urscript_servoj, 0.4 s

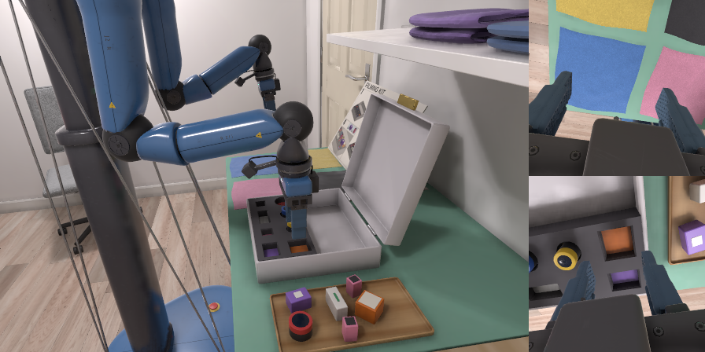R joints 13 -14 114 1 -100 -13, 341 -272 113, 0 1 -100, 0 -100 -1, 53. L joints 16 -9 126 2 -111 -15, 371 290 203, 10 0 -99, 0 -100 0, 94. Torso joints 795. Base. Camera 228 -870 517, 8 90 -43, 99 -12 -6
servoj([0.2206, -0.2442, 1.9892, 0.0092, -1.7470, -0.2234]) # right
rq_move(111) # right
servoj([0.2712, -0.1633, 2.2007, 0.0320, -1.9374, -0.2614]) # left
rq_move(0) # left
set_torso([0.795])
set_base([0.000, 0.000, 0.0000])

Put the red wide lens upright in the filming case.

servoj([0.5168, -0.1835, 1.9244, -0.0008, -1.7418, -0.5214]) # right
set_base([0.000, 0.000, 0.0001])
